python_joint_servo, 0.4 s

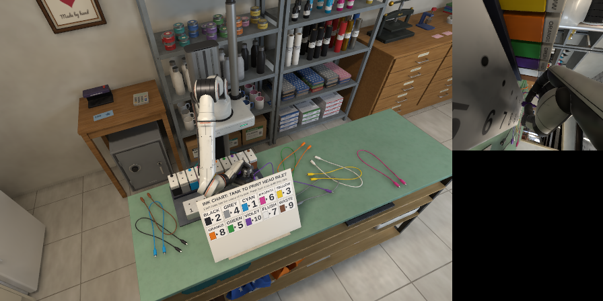R joints 24 52 86 1 120 101, 562 -1 927, 31 79 -53, -92 39 6, 0, tips 21 54 154, 25 80 159, 9 65 88, -14 61 79, -31 59 72. Torso joints 585. Base. Camera 1249 -348 1960, -66 20 -73, 36 93 -7
arm.servo_j([0.421, 0.914, 1.508, 0.021, 2.101, 1.760])
arm.gripper.move(0.000)
arm.move_thumb(0.021, 0.054, 0.154)
arm.move_index(0.025, 0.080, 0.159)
arm.move_middle(0.009, 0.065, 0.088)
arm.move_ring(-0.014, 0.061, 0.079)
arm.move_little(-0.031, 0.059, 0.072)
torso.move(0.585)
base.move(0.000, 0.000, 0.000)

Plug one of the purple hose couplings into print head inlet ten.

arm.servo_j([0.420, 0.927, 1.502, 0.024, 2.090, 1.760])
arm.move_thumb(0.026, 0.072, 0.145)
arm.move_index(0.030, 0.060, 0.146)
arm.move_ring(-0.015, 0.061, 0.079)
